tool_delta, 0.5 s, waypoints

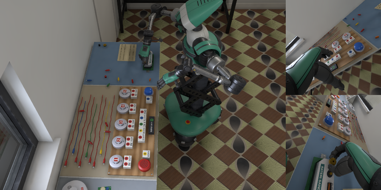R -24 1494 1582, 1 100 0, -34 0 -94, 17, tips 15 31 124, 24 62 125, 7 65 125, -10 41 57, -22 41 52. L 113 1319 1175, 0 100 0, 100 0 -5, 96, tips 15 12 123, 21 -106 124, 4 -106 125, -13 -107 122, -28 -104 102. Base. Camera 1563, -3 77 64, 100 4 0

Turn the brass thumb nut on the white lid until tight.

R499500500499499557485t502515495i498492497m499490496r500501499l500500500 L501500500500500500500 B500500500
